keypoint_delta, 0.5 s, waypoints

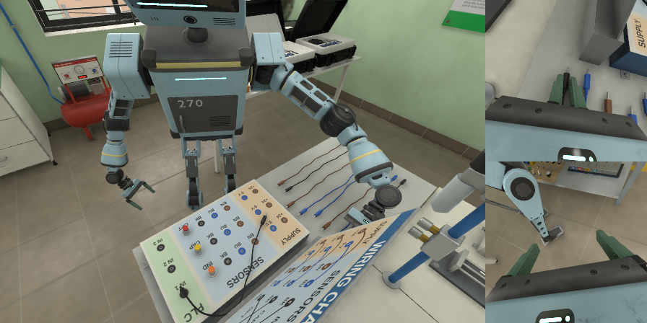R -512 1031 765, 66 73 -18, -31 5 -95, 110. L 346 677 326, -59 64 -49, -64 0 77, 13. Base. Camera 1512, 2 69 73, 100 -3 0

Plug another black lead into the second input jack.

R500500500 L494477505509502491493502510 B500500500
